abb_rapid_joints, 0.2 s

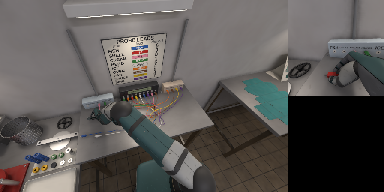R joints -50 69 78 -24 59, 507 594 863, -8 71 -70, 99 12 1, 6, tips 16 32 125, 15 62 126, 6 43 74. Torso joints 710. Base. Head 0 48. Camera 18 172 1661, 67 -1 -74, -1 -100 0
MoveAbsJ [-50.2,69.4,78.5,-24.1,58.8], vmax, fine, tool0;
g_MoveTo 6.2;
Set_thumb [16.5,31.7,124.5];
Set_index [15.5,62.4,125.6];
Set_middle [6.4,43.5,74.2];
Set_torso [710.5];
Set_base [0.0,0.0,0.0];
Set_head [-0.5,48.1];

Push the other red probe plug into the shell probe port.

MoveAbsJ [-50.3,69.7,78.3,-23.9,58.8], vmax, fine, tool0;
g_MoveTo 0.1;
Set_thumb [15.0,36.2,124.5];
Set_index [16.0,57.4,125.5];
Set_middle [6.4,43.5,74.3];
Set_head [-0.5,48.0];
